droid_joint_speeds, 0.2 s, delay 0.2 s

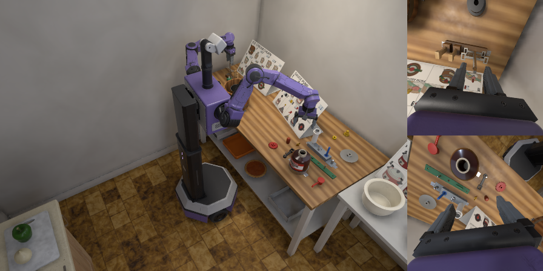R joints 154 -6 -33 98 42 -75 -67, 470 -419 1095, 0 0 -100, -76 64 0, 94. L joints 106 76 72 76 -51 -105 37, 510 549 979, 4 -2 -100, -8 100 -3, 40. Torso joints 758. Base. Camera -541 -1309 2335, 26 63 -73, 90 -42 -4

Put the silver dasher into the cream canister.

[-0.01, 0.00, 0.00, -0.01, 0.00, 0.00, 0.00, 0.00, -0.01, 0.00, -0.01, 0.00, 0.00, 0.01, 0.00, 0.57, 0.000, 0.000, 0.000, 0.00]
